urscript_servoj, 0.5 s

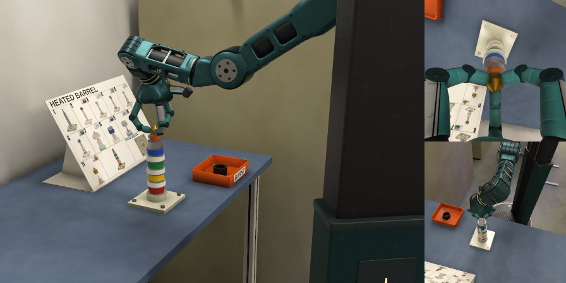R joints -61 47 54 -40 -108 -86, 392 423 205, 0 1 -100, -73 69 1, 21, tips 0 -19 135, 16 9 135, -16 9 136. Torso joints 840. Base. Camera -1011 436 652, 94 -11 -32, -12 -99 0
servoj([-1.0629, 0.8239, 0.9486, -0.7064, -1.8788, -1.5042])
rq_move(219)
set_thumb([0.000, -0.019, 0.135])
set_index([0.016, 0.009, 0.135])
set_middle([-0.016, 0.009, 0.136])
set_torso([0.840])
set_base([0.000, 0.000, 0.0000])

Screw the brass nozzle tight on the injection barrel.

servoj([-1.0527, 0.9039, 0.7867, -0.6676, -1.9520, -1.2866])
rq_move(244)
set_thumb([0.000, -0.013, 0.132])
set_index([0.007, 0.004, 0.130])
set_middle([-0.007, 0.004, 0.130])
set_base([0.000, 0.000, -0.0002])
